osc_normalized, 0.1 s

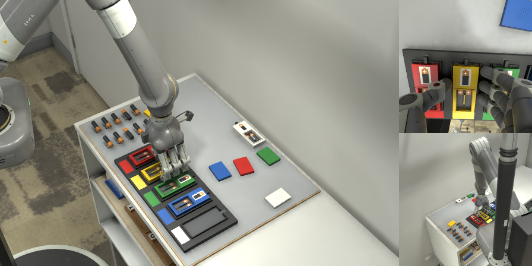R 504 -45 48, 0 0 -100, 29 -96 0, 52, tips 0 -39 176, 30 37 178, 0 37 178, -30 37 178. Base. Camera 299 -1163 1248, 19 70 -69, 96 -29 -2

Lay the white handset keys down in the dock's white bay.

[0.000, 0.001, 0.049, 0.000, 0.000, 0.000, 0.30, 0.000, 0.000, 0.000, 0.000, 0.000, 0.000, 0.000, 0.000, 0.000, 0.000, 0.000, 0.000, 0.000, 0.000, 0.000]
